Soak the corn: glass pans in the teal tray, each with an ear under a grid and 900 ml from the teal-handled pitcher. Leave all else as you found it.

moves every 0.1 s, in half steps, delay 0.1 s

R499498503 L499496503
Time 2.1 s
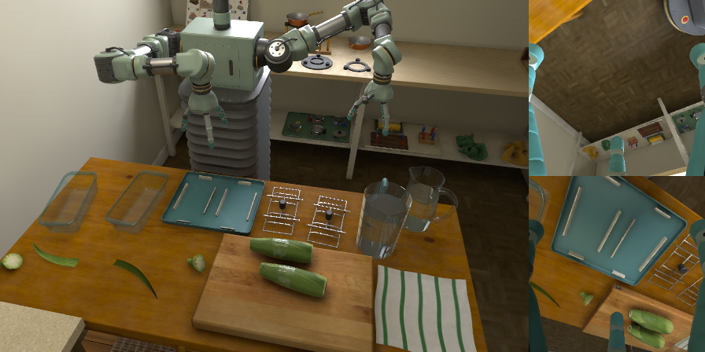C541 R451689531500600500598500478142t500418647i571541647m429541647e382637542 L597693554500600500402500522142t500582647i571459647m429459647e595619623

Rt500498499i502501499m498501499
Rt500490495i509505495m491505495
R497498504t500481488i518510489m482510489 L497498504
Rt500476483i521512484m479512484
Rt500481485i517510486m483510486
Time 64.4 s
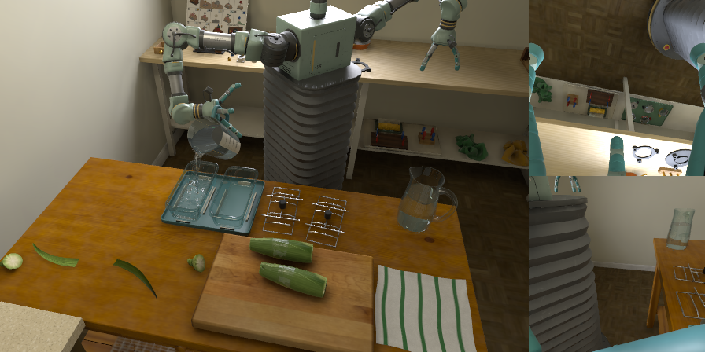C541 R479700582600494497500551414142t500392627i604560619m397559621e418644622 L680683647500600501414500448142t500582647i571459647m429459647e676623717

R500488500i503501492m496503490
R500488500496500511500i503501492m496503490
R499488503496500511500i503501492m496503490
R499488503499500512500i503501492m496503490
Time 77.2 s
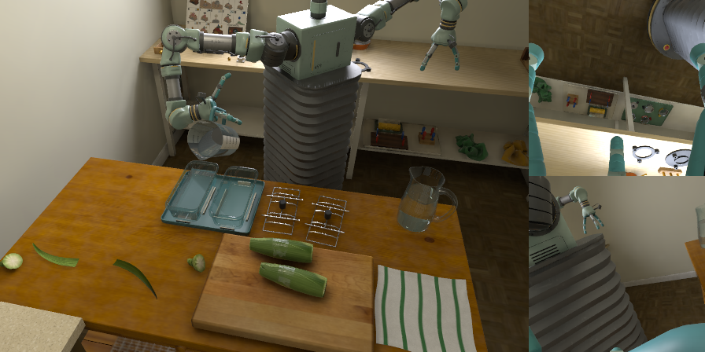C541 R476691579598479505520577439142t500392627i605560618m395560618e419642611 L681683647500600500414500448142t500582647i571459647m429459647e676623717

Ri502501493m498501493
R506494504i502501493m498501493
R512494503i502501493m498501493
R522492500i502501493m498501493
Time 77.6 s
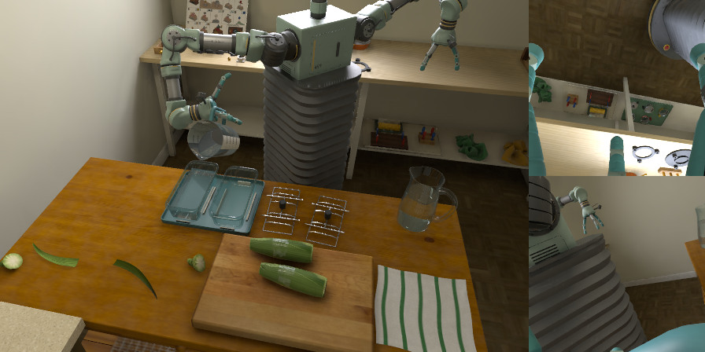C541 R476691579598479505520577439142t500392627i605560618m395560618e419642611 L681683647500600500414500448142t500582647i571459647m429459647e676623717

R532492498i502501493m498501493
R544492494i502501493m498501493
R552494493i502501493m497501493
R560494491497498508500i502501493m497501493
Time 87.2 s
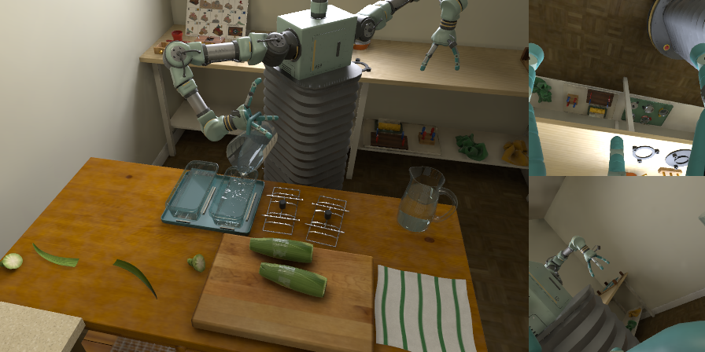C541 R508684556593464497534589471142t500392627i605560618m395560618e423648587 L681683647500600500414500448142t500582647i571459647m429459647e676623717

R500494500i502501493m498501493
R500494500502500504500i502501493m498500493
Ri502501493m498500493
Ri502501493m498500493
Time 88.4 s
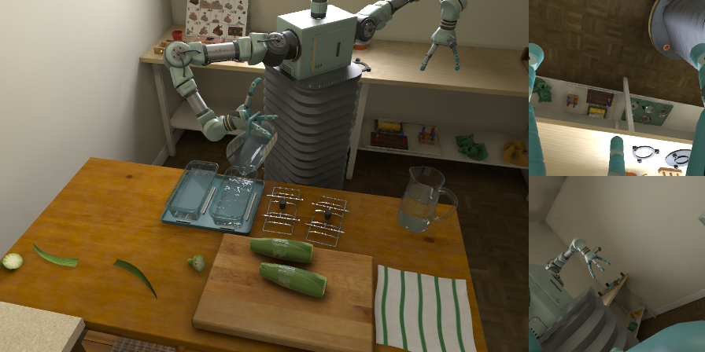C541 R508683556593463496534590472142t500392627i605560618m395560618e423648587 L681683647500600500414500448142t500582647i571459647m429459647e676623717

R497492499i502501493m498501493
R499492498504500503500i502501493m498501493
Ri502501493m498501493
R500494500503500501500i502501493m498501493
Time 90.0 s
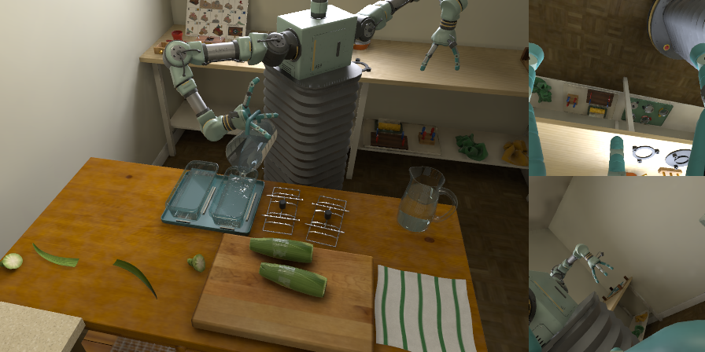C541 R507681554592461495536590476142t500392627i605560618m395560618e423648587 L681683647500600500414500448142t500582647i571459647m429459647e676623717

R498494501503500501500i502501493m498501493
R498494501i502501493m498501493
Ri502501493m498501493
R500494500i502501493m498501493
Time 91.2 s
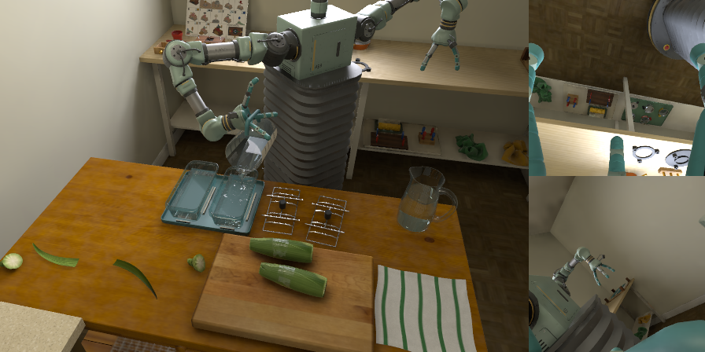C541 R507680552592461494537590479142t500392627i605560618m395560618e423648587 L681683647500600500414500448142t500582647i571459647m429459647e676623717

R500494500503500501500i502502493m499501493
R498494501i502502493m498501493
R499498503i502501493m498501493e504494494
R501500506499500503500i502501493m498501493
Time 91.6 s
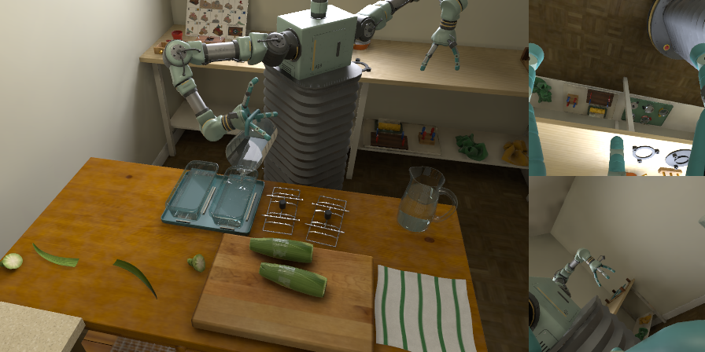C541 R506680552592460493537590480142t500392627i604561618m396561618e423648587 L681683647500600500414500448142t500582647i571459647m429459647e676623717

R504504513495500503500i502501493m498501493
R507506519491500504500i502501493m498501493
R507510523487500506500i502501493m498501493
R508510525487500506500i502501493m498501493
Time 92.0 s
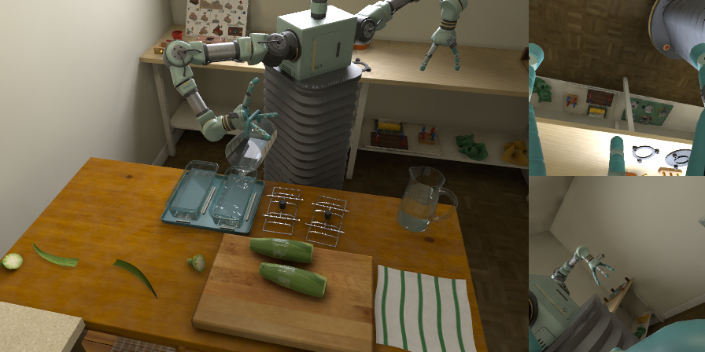C541 R507681553592461494537590477142t500392627i604561618m396561618e424647586 L681683647500600500414500448142t500582647i571459647m429459647e676623717

R507510523487500506500i502501493m498501493
R507508519489500505500i502501493m498501493
R505504515492500506500i502501493m498501493
R503502512495500504500i502501493m498500493
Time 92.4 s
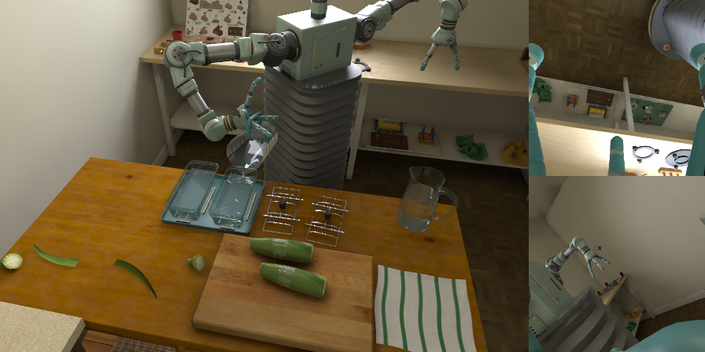C541 R508684557593463497534589469142t500392627i604560618m396561618e424648586 L681683647500600500414500448142t500582647i571459647m429459647e676623717

Ri502501493m498500493
Ri502501493m498500493
Ri502501493m498501493
Ri502501493m498501493
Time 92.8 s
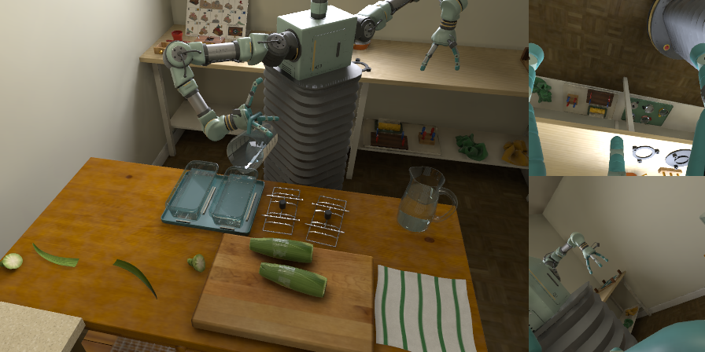C541 R509684558593464498533589467142t500392627i605560618m395560618e424648586 L681683647500600500414500448142t500582647i571459647m429459647e676623717

Ri502501493m498501493
Ri502501493m498501493
Ri502501493m498501493
Ri502501493m498501493
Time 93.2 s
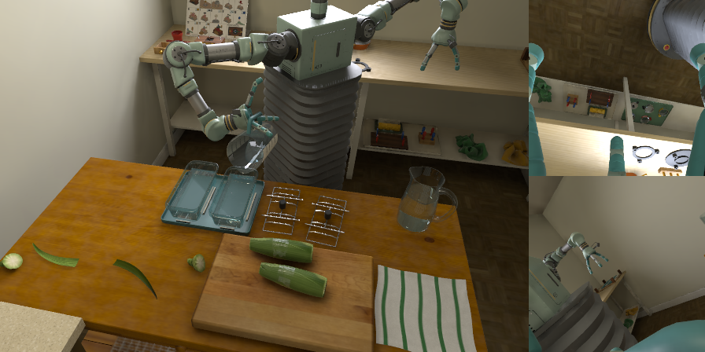C541 R509684558593464498533589468142t500392627i605560618m395560618e424648586 L681683647500600500414500448142t500582647i571459647m429459647e676623717

Ri502501493m499501493
Ri502501493m499501493
Ri502501493m499501493
Ri502501493m498501493
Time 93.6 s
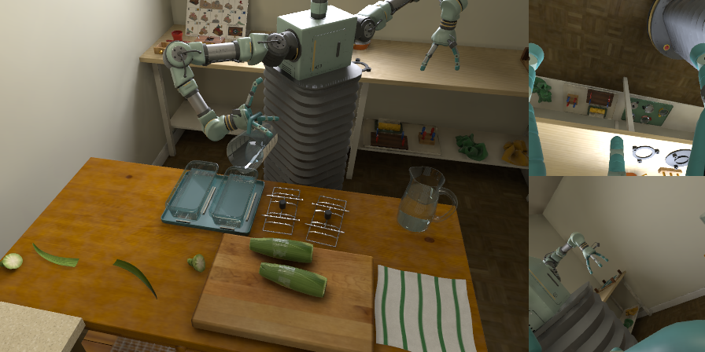C541 R509684558593464498533589468142t500392627i605560618m395560618e424648586 L681683647500600500414500448142t500582647i571459647m429459647e676623717

Ri502501493m498501493
Rt500502502i498499498m502499498
R504484500495500503500t500510509i484491514m516491514
R510464497489498505500t500513511i480489518m520488518
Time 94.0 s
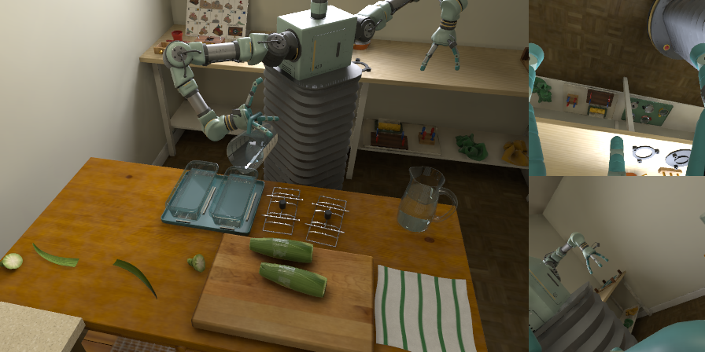C541 R509684558593464498533589468142t500392627i604560619m396560618e424648586 L681683647500600500414500448142t500582647i571459647m429459647e676623717

R524444486481496507500t500512510i483490514
R545434474476494510500t500513509i489494508m511493508
R567442459469494510500t500512507i491494507m510494508
R585460450468496511500t500511507i489494508m510494508
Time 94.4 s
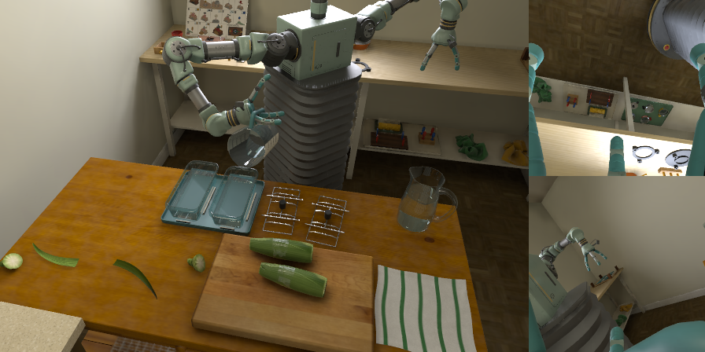C541 R513677556594467503531586459142t500407640i585549636m415549636e424645588 L681683647500600500414500448142t500582647i571459647m429459647e676623717

R595478443468496511500t500508504i490494507m509494507
R599490438469496510500t500507502i491495506m510494506
R580494450475496508500t500506501i491495504m510494504
R550496469483498506500t500504500i491495502m509495502
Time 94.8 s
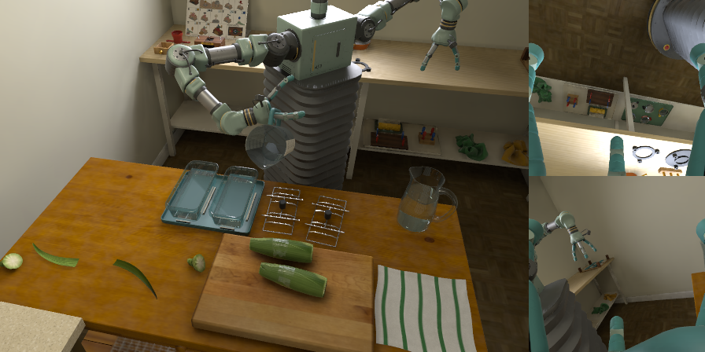C541 R530672546596474513528577443142t500419647i573542645m426543644e428651577 L681683647500600500414500448142t500582647i571459647m429459647e676623717

R525496488491500504500t500503500i489494501m511494501
R513496496493500504500t500504500i490494500m511494500
R512496497495500503500t500509500i491494500m510494500
R513496494495500503500t500509500i491495500m510494500
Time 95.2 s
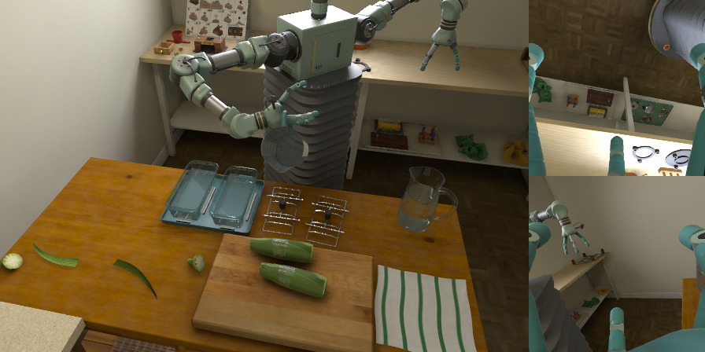C541 R537672541596477516528573438128t500425647i561535647m439535647e431655571 L681683647500600500414500448142t500582647i571459647m429459647e676623717

R514498493495500503500t500508500i491495500m510494500
R516498492493500504500t500507500i491495500m510494500
R514496493t500507500i491495500m504497500
R514494493495500503500t500508500i497498500m504497500
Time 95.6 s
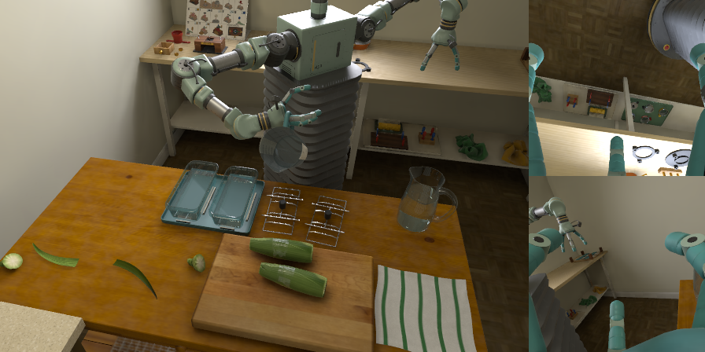C541 R540672539596478517528571436103t500436647i550529647m451528647e432657569 L681683647500600500414500448142t500582647i571459647m429459647e676623717

R513496496495500503500t500509500i496498500m504498500
R513498496495500503500t500509500
R513498496495500503500t500501500i493496499m507496500
R520496490491498504500t500511499i480488496m520488497
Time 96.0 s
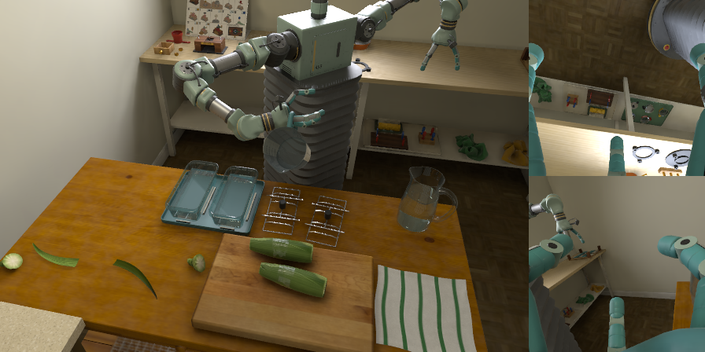C541 R543672538596479518527570434089t500446647i545526647m455526646e434658567 L681683647500600500414500448142t500582647i571459647m429459647e676623717

R545496474483496506500t500523496i468481490m532481491e535498454 Le501498497
R574494455473496509500t500502500i506503501m494503501e561490424
R600494440465494510500i519511503m481511502
R624494426457494512500i528516504m475514503
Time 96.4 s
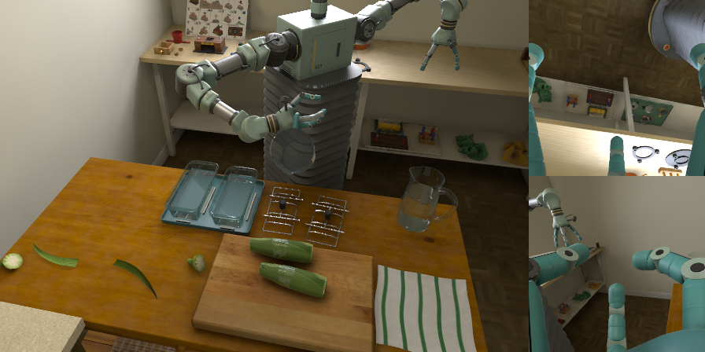C541 R547672535596481520528567431044t500462645i523513642m477513643e437660563 L681683647500600500414500448142t500582647i571459647m429459647e676623717

R631492421453494514500t500495500i519511500m490506500
R619494429459494511500m498501500
R602500439464496509500m501499500
R595504445463496507500i501501500
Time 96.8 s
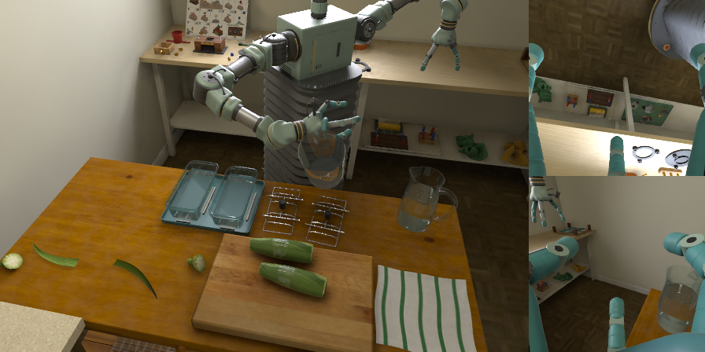C541 R569673521596493528527550418092t500450647i552530647m455526646e457657544 L681683646500600501414500448142t500582647i571459647m429459647e676623717

R592516446463496507500i498499500
R590530447463496507500i496498500m501500500
R585550450465494506500i494497500
R576568454465496506500i494496500
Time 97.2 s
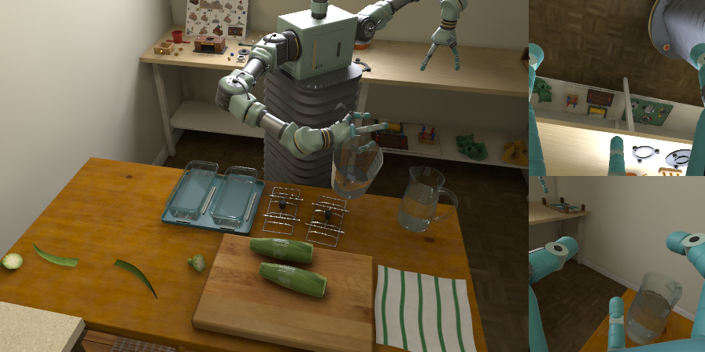C541 R587676511595502532529532410091t500450647i552530646m456525646e476656533 L681683647500600500414500448142t500582647i571459647m429459647e676623717

R562584463465496506500i494496500
R547592473462496505500i495497500
R531600482462496505500i496498500
R519606489464496504500
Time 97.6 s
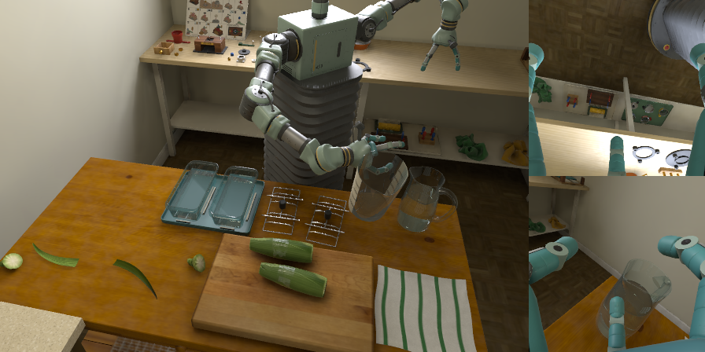C541 R600692503593511534532513406086t500449647i545526646m456526646e494663529 L681683647500600500414500448142t500582647i571459647m429459647e676623717

R509610496464496504500
R504608498464494504500
R500592500469496504500
R498574501475498503500
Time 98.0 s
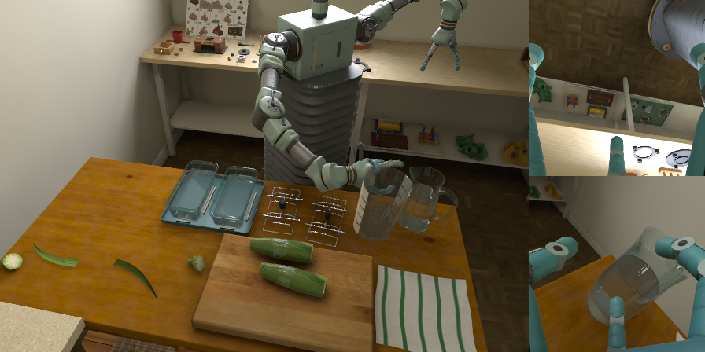C541 R602713501592520534535493407084t500449647i543525646m456526646e503673529 L681683647500600500414500448142t500582647i571459647m429459647e676623717

R496554502
R497542504490500503500i501500500
R496532502
R498526501498500501500
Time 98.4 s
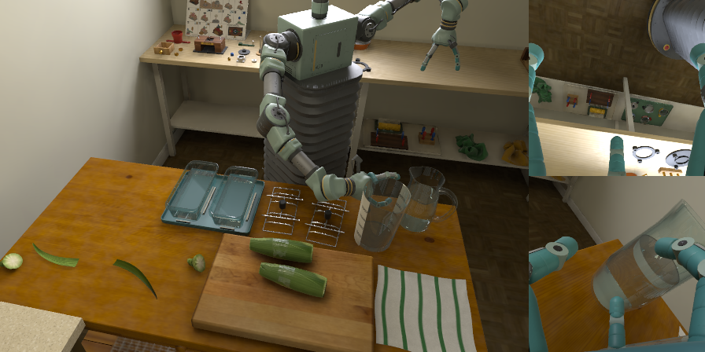C541 R602725501592524532537484408084t500449647i543525646m456525646e507680531 L681683647500600500414500448142t500582647i571459647m429459647e676623717

R497520499502504499500
R497514495504508498500
R497504490505516497500
R498498487505520496500
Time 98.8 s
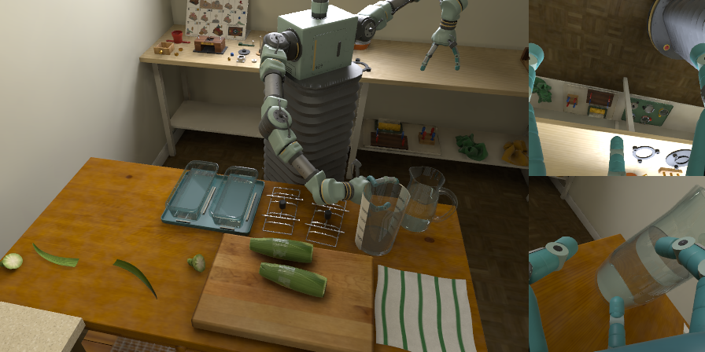C541 R603730501592524530534484407085t500449647i543525646m456525646e508683532 L681683647500600500414500448142t500582647i571459647m429459647e676623717

R496496487505524496500
R496496487505526496500
R497494486505526496500
R497496486506526495500
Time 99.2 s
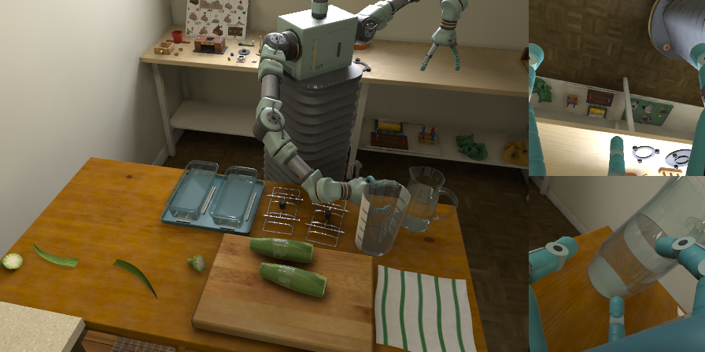C541 R603730498596521517520486403085t500449647i543525646m456525646e502685532 L681683647500600500414500448142t500582647i571459647m429459647e676623717

R498496487505522496500
R497498490503518496500
R497496495501512497500
R496498497
